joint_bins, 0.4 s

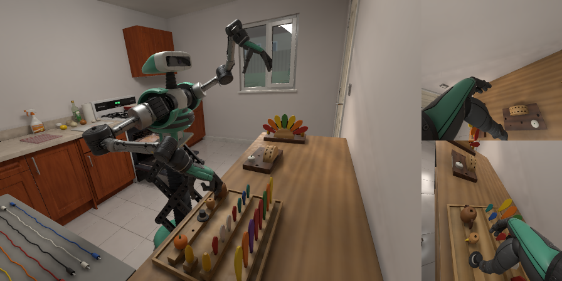R joints 118 119 -114 106 104 -64 -46, 320 -509 1002, 0 2 -100, 87 50 1, 67, tips 15 6 125, 23 88 126, 6 88 125, -10 40 66, -22 39 60. L joints 114 3 -57 67 61 -112 54, 490 -40 1393, 0 0 -100, -100 0 0, 96, tips 15 12 123, 21 -106 124, 4 -106 125, -13 -107 122, -28 -104 102. Torso joints 333. Base. Camera 512 -1071 1402, -25 91 -33, 97 23 -8

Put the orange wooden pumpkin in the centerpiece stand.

141 106 116 40 165 88 32 179 128 128 128 128 128 128 128 128 128 128 128 128 128 128 128 129 128 128 127 128 128 128 255 128 128 128 128 128 128 128 128 128 128 128 128 128 128 128 127 128 128 128
